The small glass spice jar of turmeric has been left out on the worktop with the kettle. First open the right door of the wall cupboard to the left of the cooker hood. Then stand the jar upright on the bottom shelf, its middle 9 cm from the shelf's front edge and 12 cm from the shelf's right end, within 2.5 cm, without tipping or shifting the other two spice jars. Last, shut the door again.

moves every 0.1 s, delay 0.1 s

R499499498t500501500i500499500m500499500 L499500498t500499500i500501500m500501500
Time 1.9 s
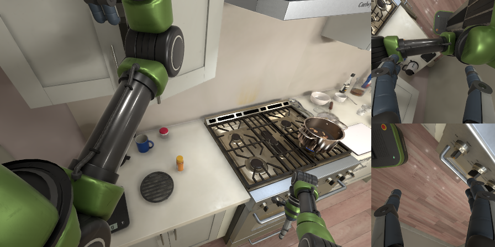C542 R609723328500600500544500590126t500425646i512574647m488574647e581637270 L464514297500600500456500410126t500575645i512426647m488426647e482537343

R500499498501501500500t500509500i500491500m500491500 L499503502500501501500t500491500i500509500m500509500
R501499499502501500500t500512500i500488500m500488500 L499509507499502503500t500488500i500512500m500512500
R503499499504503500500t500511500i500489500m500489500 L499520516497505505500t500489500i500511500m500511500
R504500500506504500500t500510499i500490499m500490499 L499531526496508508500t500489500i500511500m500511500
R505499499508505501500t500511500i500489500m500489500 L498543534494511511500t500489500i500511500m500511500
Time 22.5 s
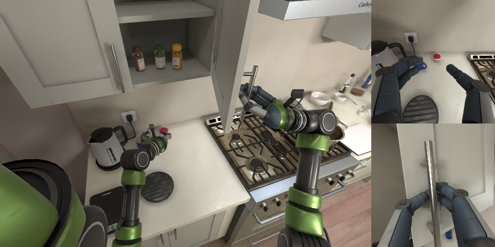C542 R532568352418466547549500587000t500498642i512501645m488501645e570637275 L464648392483542589598500519053t500535645i512465647m488465647e453664262

R424499504501508500500t500505498i500494498m500495498
R424500510500509500500t500499501i500500499m500501500
R426500515500509500500t500497501i500501500m500502500
R427500520500509500500m500501500
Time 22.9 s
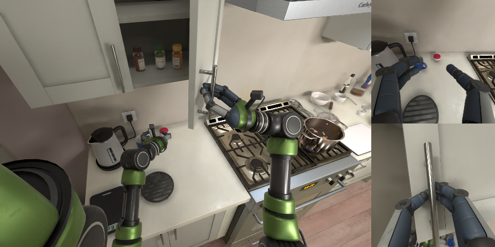C542 R509568355423466553557500582000t500496644i512502646m488503646e558641273 L464648393483542589598500519053t500535645i512465647m488465647e453664262

R430499526500510500500
R432499531500512500500
R435499537500515500500
R438499542500518500500 L501499498
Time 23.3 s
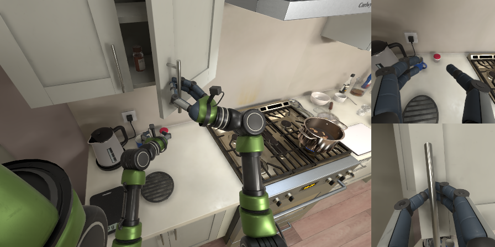C542 R487567364429466562565500576000t500495644i512503646m488503646e547640274 L464648393483542589598500519053t500535645i512465647m488465647e453664262

R442499546500521500500
R447499549500524500500
R454499548500524500500
R462500546500523499500
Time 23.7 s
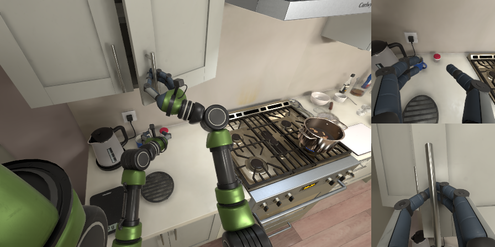C542 R470567379444465575580500560000t500495644i512503646m488503646e536635277 L464648392483542589598500519053t500535645i512465647m488465647e454664262

R471500540500520499500
R478499534500517500500
R484499528500513500500
R489499522500510500500i500500499
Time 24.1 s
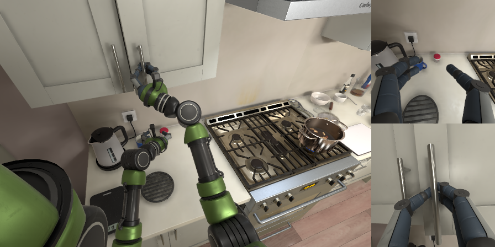C542 R461568392460465585591500542000t500495644i512503646m488503646e527629280 L464649392483542589598500519053t500535645i512465647m488465647e454664262

R492499517500508500500t500493501i500505500m500506501
R495499513500507500500t500483502i500515501m500516501
R497498507t500481502i500514500m500517501
Rt500483500i500518500m500519500
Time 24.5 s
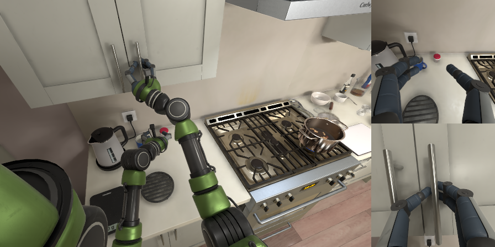C542 R458568398468465588594500534009t500485645i512512647m488511647e523624282 L464648392483542589598500519053t500535645i512465647m488465647e454664262

Rt500490500
R501499500m500508500
Ri500503500m500505500
Rt500500501
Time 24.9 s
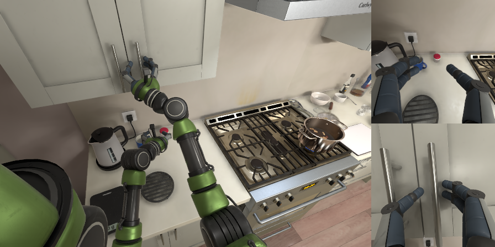C542 R457567399469465589595500533036t500472645i512526647m488525646e522623283 L464648392483542589598500519053t500535645i512465647m488465647e454664262

R502500498t500501500
R505502493t500501500m500503501
R509505485m500503501
R513509473m500500501
R516513461m500499500
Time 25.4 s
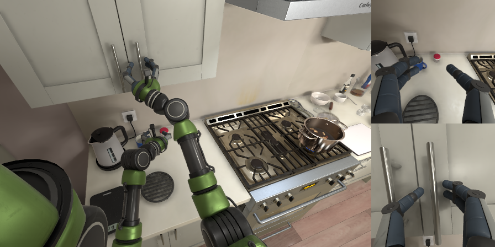C542 R458568398469466589595500533037t500473646i512526647m488528647e523625282 L464649392483542589598500519053t500535645i512465647m488465647e454664262

R517516453m500498500
R517517449
R515515456
R512511465
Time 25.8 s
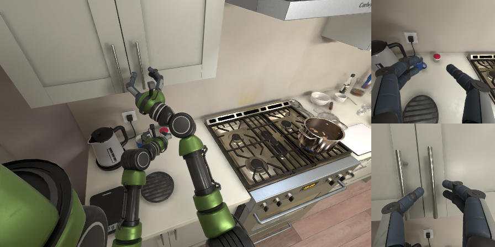C542 R463573386469466589595500533036t500473646i512526647m488527647e526636273 L464648392483542589598500519053t500535645i512465647m488465647e454664262

R507506478
R504503488
hold
hold
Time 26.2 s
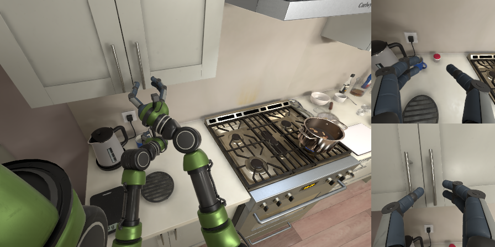C542 R466576377469466589595500533036t500473646i512526647m488526647e528642267 L464648393483542589598500519053t500535645i512465647m488465647e454664262

hold
hold
hold
hold
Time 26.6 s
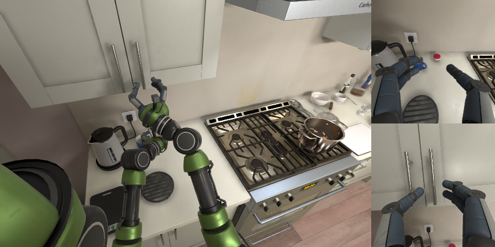C542 R466576377469466589595500533036t500473646i512526647m488526647e529642266 L464648392483542589598500519053t500535645i512465647m488465647e454664262

R501499498
hold
hold
hold
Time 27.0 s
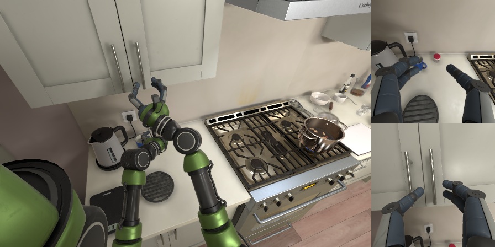C542 R466576377469466589595500533036t500473646i512526647m488526647e529642266 L464648392483542589598500519053t500535645i512465647m488465647e454664262

done
